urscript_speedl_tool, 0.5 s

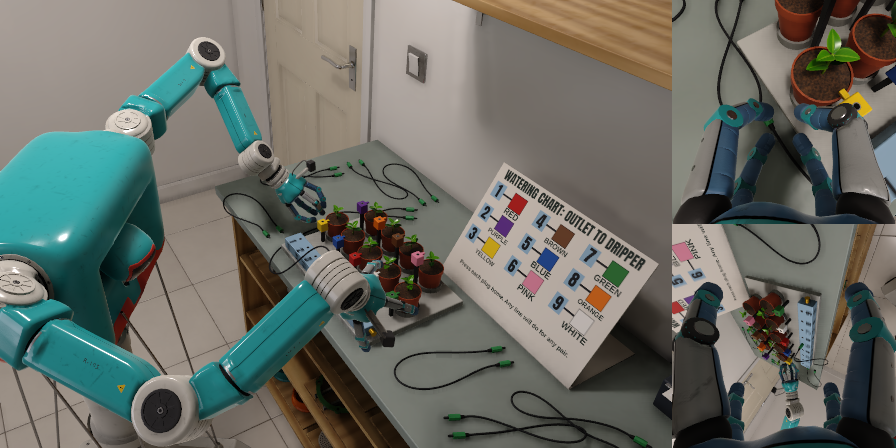R 61 754 797, 29 76 58, -94 12 31, 126, tips 0 -73 123, 72 0 123, 0 72 123, -72 0 123. L -51 937 1341, 70 71 -6, 46 -51 -73, 30, tips 0 22 123, 22 0 123, 0 -22 123, -22 0 123. Base. Camera 1003, 0 59 81, 100 0 0

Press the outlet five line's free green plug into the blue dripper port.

speedl(in_tool([0.000, 0.000, 0.000, 0.00, 0.00, 0.00]), a=5) # right
rq_move(0) # right
set_thumb([0.000, 0.000, 0.000]) # right
set_index([0.000, 0.000, 0.000]) # right
set_middle([0.000, 0.000, 0.000]) # right
set_ring([0.000, 0.000, 0.000]) # right
speedl(in_tool([-0.014, -0.021, 0.023, 0.00, 0.01, 0.02]), a=5) # left
rq_move(195) # left
set_thumb([0.000, 0.000, 0.000]) # left
set_index([0.000, 0.000, 0.000]) # left
set_middle([0.000, 0.000, 0.000]) # left
set_ring([0.000, 0.000, 0.000]) # left
set_base([0.000, 0.000, 0.000])
